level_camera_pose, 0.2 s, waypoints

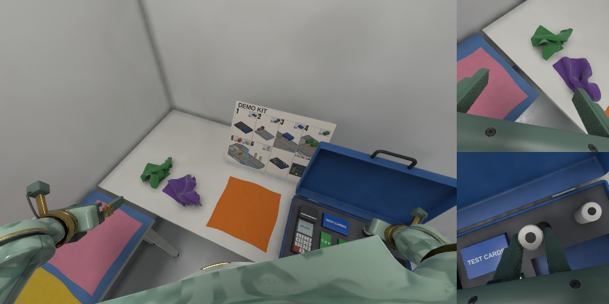R 499 642 173, 25 88 40, 86 0 -52, 27. L -359 471 190, -13 74 65, 98 1 19, 110. Base. Head -12 52. Camera 749, 0 78 62, 100 0 0
R625660293525588540586500448027 L410618298487574565598501519110 B500500500 E500500

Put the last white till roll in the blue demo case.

R629665294525588540586499448023
